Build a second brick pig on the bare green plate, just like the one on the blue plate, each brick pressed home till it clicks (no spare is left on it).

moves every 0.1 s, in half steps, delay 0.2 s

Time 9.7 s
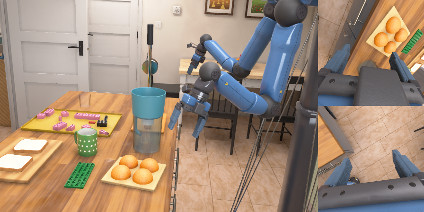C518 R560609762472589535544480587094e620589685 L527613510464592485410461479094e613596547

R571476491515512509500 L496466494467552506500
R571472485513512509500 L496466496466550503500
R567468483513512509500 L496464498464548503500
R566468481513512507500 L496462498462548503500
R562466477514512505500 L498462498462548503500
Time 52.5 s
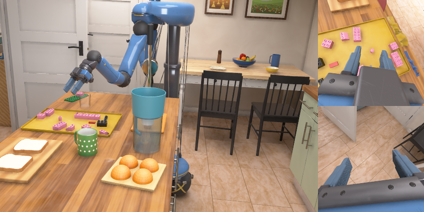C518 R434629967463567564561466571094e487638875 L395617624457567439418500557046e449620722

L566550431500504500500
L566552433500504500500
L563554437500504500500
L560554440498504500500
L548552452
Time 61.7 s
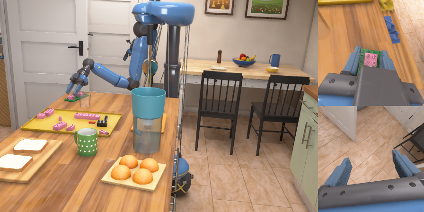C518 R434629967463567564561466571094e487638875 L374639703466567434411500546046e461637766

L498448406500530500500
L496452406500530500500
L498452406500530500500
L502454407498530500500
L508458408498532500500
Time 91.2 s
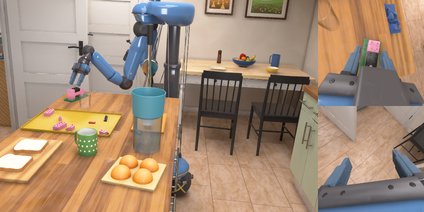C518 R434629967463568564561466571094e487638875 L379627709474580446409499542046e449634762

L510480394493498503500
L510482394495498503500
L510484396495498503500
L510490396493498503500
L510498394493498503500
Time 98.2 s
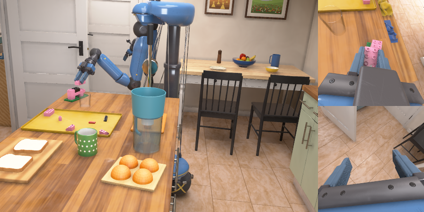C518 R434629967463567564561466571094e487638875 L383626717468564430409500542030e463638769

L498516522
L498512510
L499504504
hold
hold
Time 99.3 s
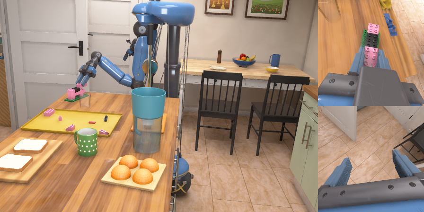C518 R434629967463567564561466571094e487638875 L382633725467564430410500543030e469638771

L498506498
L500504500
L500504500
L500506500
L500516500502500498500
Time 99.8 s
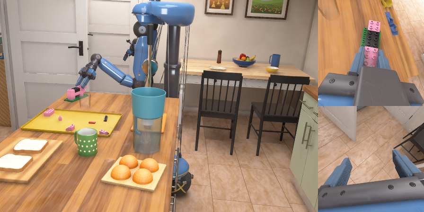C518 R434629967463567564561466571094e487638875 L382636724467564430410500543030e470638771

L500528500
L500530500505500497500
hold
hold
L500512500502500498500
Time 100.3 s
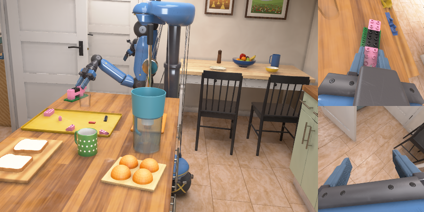C518 R435629967463567564561466571094e487638875 L382637724467563430410499543030e471638771

L500502500500500500518
L500500500
R500498500
hold
hold
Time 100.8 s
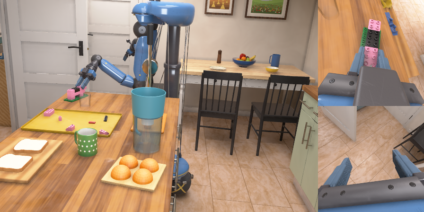C518 R434629967463567564561466571094e487638875 L382637724467563430410499543036e472638771

hold
L500494498
L507468497
L514442492500498500500
L516438460500496498500
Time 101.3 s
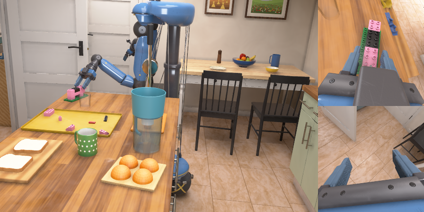C518 R434629967463567564561466571094e487638875 L383635724467563430410499543048e471638771

L517448424502494498500
L518464404502494498500
L516476395500494500500
L516482395500494500500
L516482395502494498500
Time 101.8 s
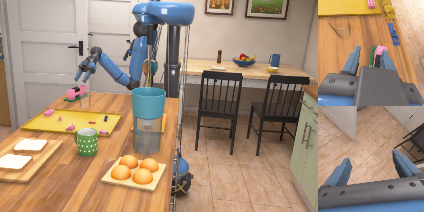C518 R434629967463568564561466571094e487638875 L387622707470565430408500539048e462637768

L514484395502494498500
L514488395500494500500
L514494395500494500500
L516500393500494500500
L514504393500494500500
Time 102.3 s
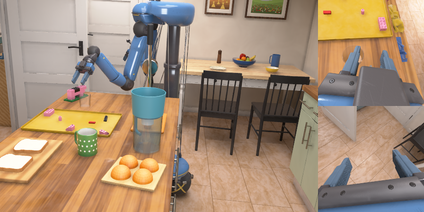C518 R434629967463568564561466571094e487638875 L391618677474566429406500534048e453634756

L514508395502494498500
L514514395502494498500
L514520395502494500500
L514524397500494500500
L513528399500494500500
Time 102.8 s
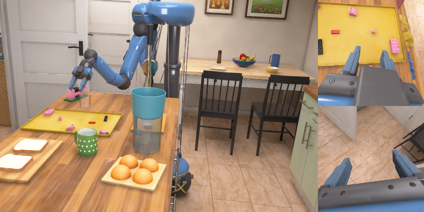C518 R434629967463567564561466571094e487638875 L396620647479567429404500528048e448629740

L513532399502494500500
L513534401502494500500
L513536401502494500500
L513536401
L511538402500496500500
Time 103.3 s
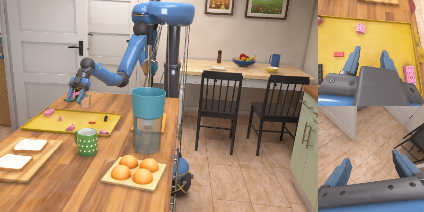C518 R434629967463567564561466571094e487638875 L400628619483569429403500522048e447621725

L510540408500494498500
L508540428
L505536452500498500500
L500522478
L497508495
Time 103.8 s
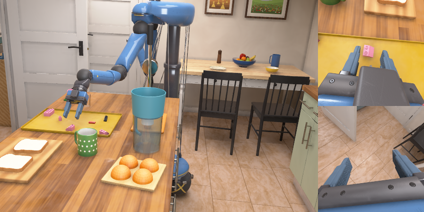C518 R434629967463567564561466571094e487638875 L403638594487569429402500519048e445607709

hold
hold
hold
hold
hold
L498500500
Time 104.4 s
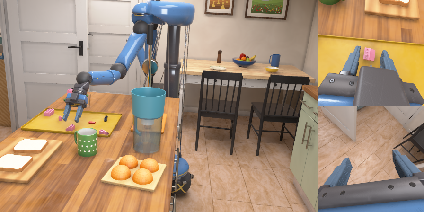C518 R434629967463567564561466571094e487638875 L403640593487569429402500518048e445604707

hold
hold
hold
L499510494502498500500
L498522487
L498528487
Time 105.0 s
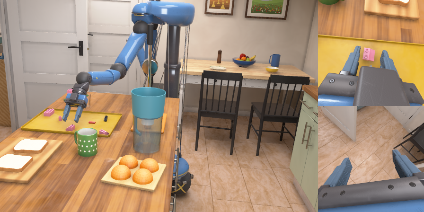C518 R434629967463567564561466571094e487638875 L403641592487569429402500518048e444604707

L500532490
L499522494
L500512498
L500506500
hold
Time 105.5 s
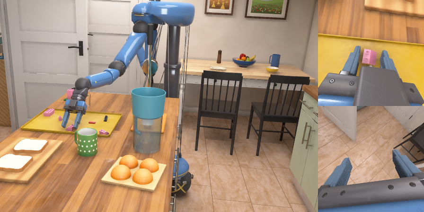C518 R434629967463567564561466571094e487638875 L403648590488570430402500517048e443599704

hold
L500498500500500500460
L500500500500500500460
L500500500500500500460
hold
L500498500500500500460
L500500500500500500469
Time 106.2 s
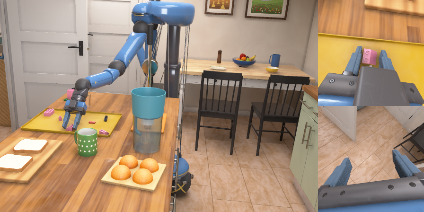C518 R434629967463567564561466571094e487638875 L403648590488570429402500517035e443599703

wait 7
L502500500
hold
hold
hold
L503474515500488500500
L506452532500472500500
L507464550500454500500
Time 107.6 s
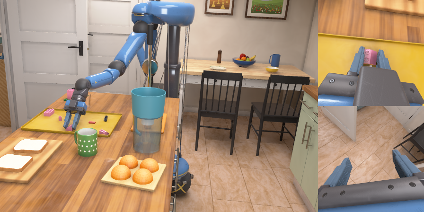C518 R434629967463567564561466571094e487638875 L403648590488570429402500517031e443599703

L510486563498442500500
L511500569498438498500
L509510569500440498500
L508524554500452500500
L507532538500466500500
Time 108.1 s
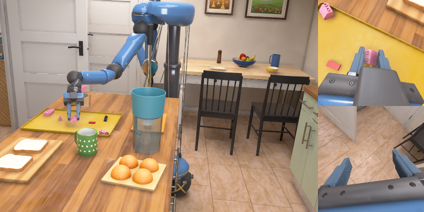C518 R434629967463568564561466571094e487638875 L405642604518569430403500475031e437605712

L504526519500482500500
L501512506500494500515
hold
hold
hold
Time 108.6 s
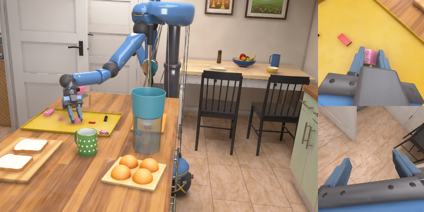C518 R434629967463567564561466571094e487638875 L406648612536569438414500450031e432604714

L498496502500502500500
L494474509500508500500
L491456517500518500500
L494462511498536500500
L499478504498550500500
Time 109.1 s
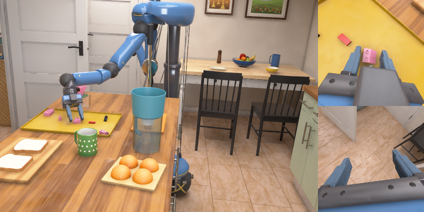C518 R434629967463567564561466571094e487638875 L406646613535569437412500452046e433605715

L502490498498558500500
L501496494496560499500
L501500494496560499500
L500500498498558500500
L502500498498558500500
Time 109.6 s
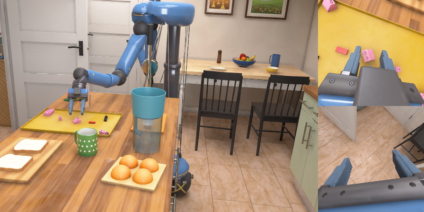C518 R434629967463567564561466571094e487638875 L405640615502568427400500497046e445619723

L502500500496560501500
L502500502496560501500
L504502503498560502500
L504500503500560502500
L503500505498558502500
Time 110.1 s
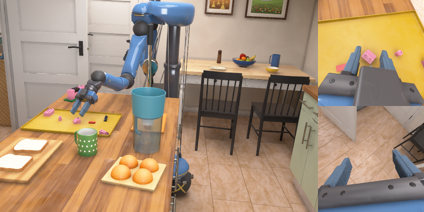C518 R434629967463567564561466571094e487638875 L405640614462566435414500551046e456623724

L501500504498548502500
L501500504500536502500
L501498504500520500500
L502500502
hold
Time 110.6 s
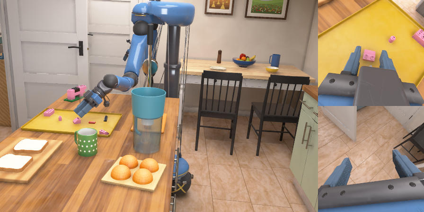C518 R434629967463567564561466571094e487638875 L406640615435564460447500585046e462618715

hold
L495510495
L489522492
L487526493
L491524494
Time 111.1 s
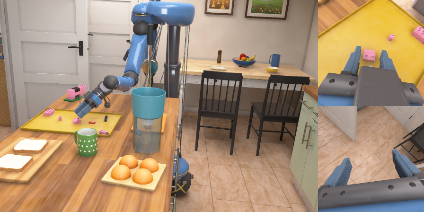C518 R434629967463567564561466571094e487638875 L405642615434565461450500586046e462617715

L494516497
L496510497
hold
hold
L502498500500500500460
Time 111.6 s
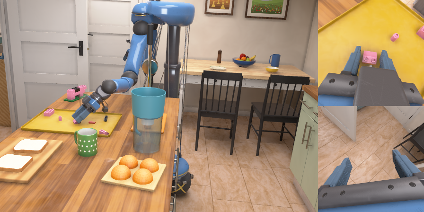C518 R434629967463567564561466571094e487638875 L403647614434565462450500586046e461616714

L502500500500500500460
L500500500500500500460
hold
L500500500500500500460
hold
hold
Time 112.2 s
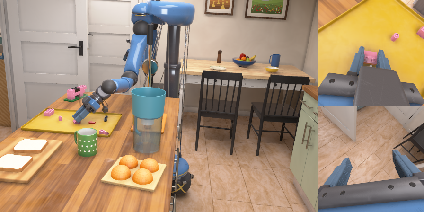C518 R434629967463567564561466571094e487638875 L403647614434565462450500586031e461616714

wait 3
L498470510500498500500
L494438519500496500500
L487424538500492500500
L479424557500490500500
L475428568500488500500
L472432574500486502500
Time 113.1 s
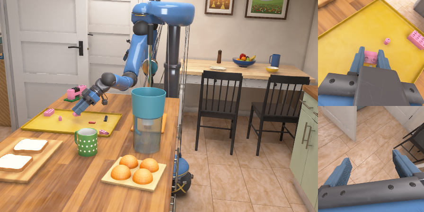C518 R434629967463567564561466571094e487638875 L402636618436565459446500584031e460619717

L473436576500486502500
L473438576502486500500
L471444578502484500500
L470450582500484500500
L469460588500484500500
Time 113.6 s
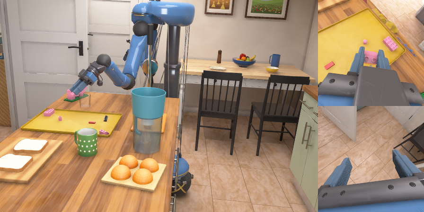C518 R434629967463567564561466571094e487638875 L395617638441564451436500577031e456625728

L468472592500482500500
L468488594500482500500
L467502596500484500500
L468516594502484500500
L469530590502484500500
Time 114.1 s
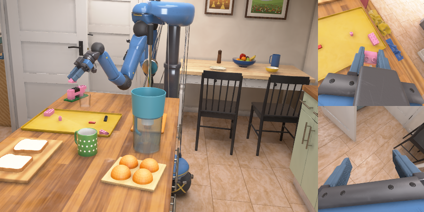C518 R434629967463567564561466571094e487638875 L387608663451564441423500564031e450629740

L469540586500484500500
L472546584500486500500
L472550584500486500500
L472550580500486498500
L480542563500490498500
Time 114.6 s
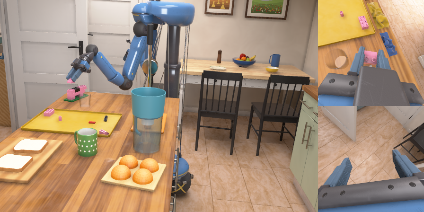C518 R434629967463567564561466571094e487638875 L378616688460564434414500552031e451634757

L485534544502492500500
L490526529
L495520515500498500500
L499512506
hold
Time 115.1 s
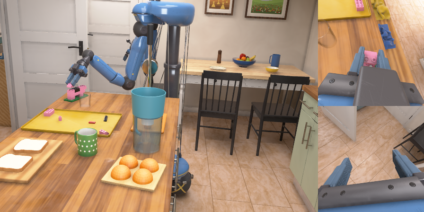C518 R434629967463568564561466571094e487638875 L373627704467564431410500543031e454636765

hold
L500498500
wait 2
L500506500
L502510502
L502510502
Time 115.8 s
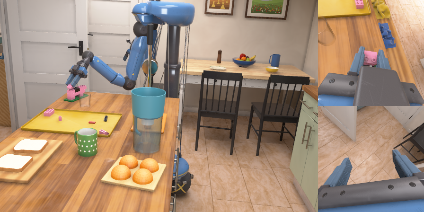C518 R434629967463567564561466571094e487638875 L373629705467564431410500543031e455636765

L500506500
L500504500
L500506500
L500514500502500498500
L500524500504500499500
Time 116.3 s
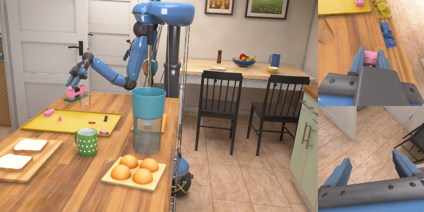C518 R434629967463567564561466571094e487638875 L373631705467564431410500543031e456636766

L500522500
L500520500505500497500
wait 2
L500510500502500498500
L500502500500500500512
L500500500
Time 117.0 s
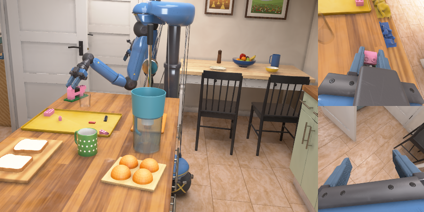C518 R435629967463568564561466571094e487638875 L373632705467564431410500543031e457636766

hold
hold
hold
hold
L500494498
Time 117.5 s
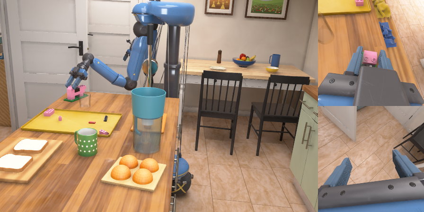C518 R434629967463567564561466571094e487638875 L373632705467564430410500543043e457637766

L502474488500496500500
L503454474502492500500
L495462440502488498500
L487480408500486498500
L482494395500484500500
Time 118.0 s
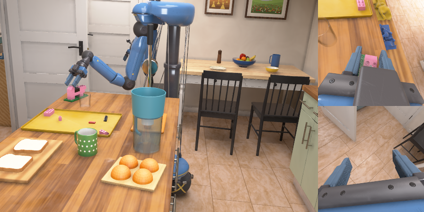C518 R434629967463567564561466571094e487638875 L373626702469564430408499540043e453636764

L482504393502484500500
L482512395502484500500
L483520397502484500500
L483528397500484500500
L483534399500484500500
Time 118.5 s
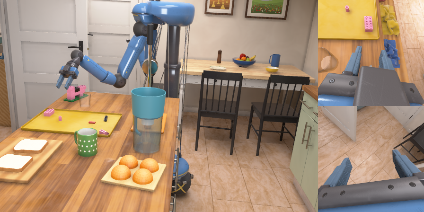C518 R434629967463567564561466571094e487638875 L369625674480566427403500526043e439629751

L484538403502484500500
L485542410502486500500
L487542428500490500500
L491538451500494500500
L494522477500496500500
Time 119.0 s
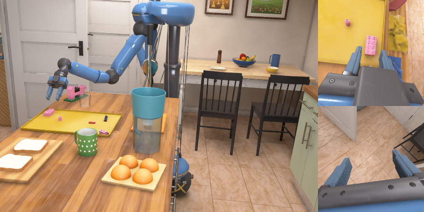C518 R434629967463567564561466571094e487638875 L364635647492567426401500511043e430619737

L499508494
hold
hold
L499510494
L499522485
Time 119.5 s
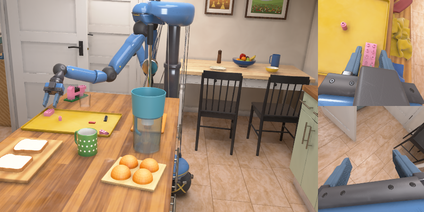C518 R434629967463567564561466571094e487638875 L363640640495567426400500507043e427615733

L499524485
L498522489
L499516494
L501510496
L500504498
